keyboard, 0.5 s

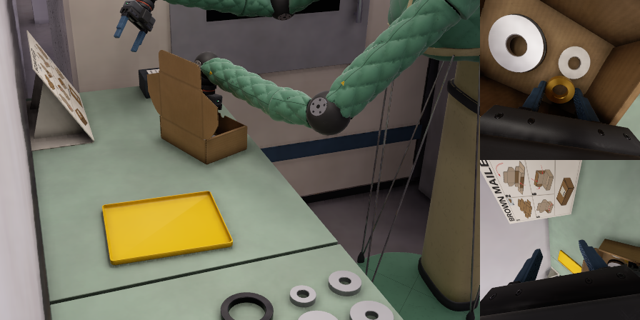R -361 594 1941, -35 68 -64, 53 71 46, 71. L -119 853 1839, -10 98 -14, -82 0 58, 53. Base. Camera 875, 0 47 88, 100 -1 0

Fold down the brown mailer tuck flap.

R> a1 f1 L> f1 w1 z15
